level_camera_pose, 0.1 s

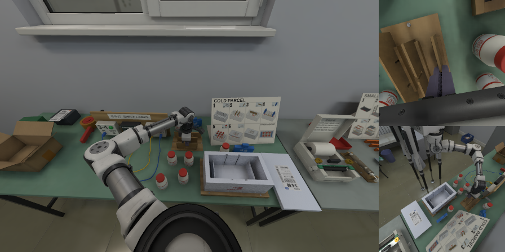R -14 611 478, 0 100 1, -4 1 -100, 3. Base. Camera 668, 0 70 72, 100 0 0
R496653370500600501496501400003 B500500500

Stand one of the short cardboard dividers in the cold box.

R496650370500600501496501400000
